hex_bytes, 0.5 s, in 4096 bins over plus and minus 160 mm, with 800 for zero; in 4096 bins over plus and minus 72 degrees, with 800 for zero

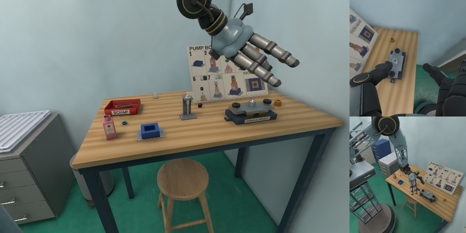R 244 114 547, 71 67 20, 28 -1 -96, 79, tips 0 -52 176, 30 124 157, 0 50 178, -30 124 157. Base. Camera 338, -2 45 89, 100 4 0

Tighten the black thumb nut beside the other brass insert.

done
